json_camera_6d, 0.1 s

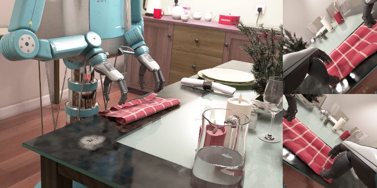R -97 18 1358, 0 96 29, 78 18 -60, 54, tips 15 13 125, 21 82 125, 4 82 125. L 34 -25 1517, -4 97 25, -78 -18 60, 55, tips 15 -12 124, 21 -82 125, 4 -82 126. Base. Camera 490, 6 -95 -30
{"right": {"position": [-0.097, 0.018, 1.358], "rotation": [0.623, -0.226, 0.749, 0.782, 0.177, -0.597], "gripper": 0.054, "thumb": [0.015, 0.013, 0.125], "index": [0.021, 0.082, 0.125], "middle": [0.004, 0.082, 0.125]}, "left": {"position": [0.034, -0.025, 1.517], "rotation": [-0.622, 0.174, -0.764, -0.782, -0.182, 0.596], "gripper": 0.055, "thumb": [0.015, -0.012, 0.124], "index": [0.021, -0.082, 0.125], "middle": [0.004, -0.082, 0.126]}, "base": [0.000, 0.000, 0.000]}

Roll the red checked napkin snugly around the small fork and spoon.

{"right": {"position": [-0.086, 0.015, 1.349], "rotation": [0.624, -0.233, 0.746, 0.782, 0.185, -0.596], "gripper": 0.056, "thumb": [0.015, 0.012, 0.125], "index": [0.021, 0.082, 0.125], "middle": [0.004, 0.083, 0.126]}, "left": {"position": [0.046, -0.029, 1.508], "rotation": [-0.621, 0.164, -0.767, -0.783, -0.187, 0.594], "gripper": 0.056, "thumb": [0.015, -0.011, 0.124], "index": [0.021, -0.083, 0.125], "middle": [0.004, -0.083, 0.126]}, "base": [0.000, 0.000, 0.000]}
